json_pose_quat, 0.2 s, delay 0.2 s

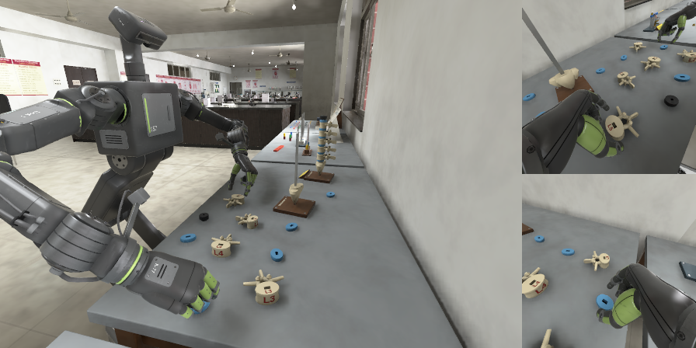R 476 -470 37, -1 48 -88, 100 3 1, 28, tips 15 17 124, 15 76 125, 6 44 74, -10 41 66, -21 39 60. L 388 6 49, -20 -39 -90, -90 44 0, 45, tips 15 -5 124, 15 -88 125, 6 -44 74, -10 -40 66, -21 -39 60. Base. Camera 687 -797 391, -24 92 -31, 97 25 -1
{"right": {"position": [0.476, -0.470, 0.037], "rotation": [0.173, -0.674, -0.696, -0.175], "gripper": 0.028, "thumb": [0.015, 0.017, 0.124], "index": [0.015, 0.076, 0.125], "middle": [0.006, 0.044, 0.074], "ring": [-0.010, 0.041, 0.066], "little": [-0.021, 0.039, 0.060]}, "left": {"position": [0.388, 0.006, 0.049], "rotation": [0.189, 0.514, -0.829, 0.116], "gripper": 0.045, "thumb": [0.015, -0.005, 0.124], "index": [0.015, -0.088, 0.125], "middle": [0.006, -0.044, 0.074], "ring": [-0.010, -0.040, 0.066], "little": [-0.021, -0.039, 0.060]}, "base": [0.000, 0.000, 0.000]}

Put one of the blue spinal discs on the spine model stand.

{"right": {"position": [0.476, -0.469, 0.026], "rotation": [0.175, -0.665, -0.705, -0.174]}, "left": {"little": [-0.022, -0.039, 0.060]}}
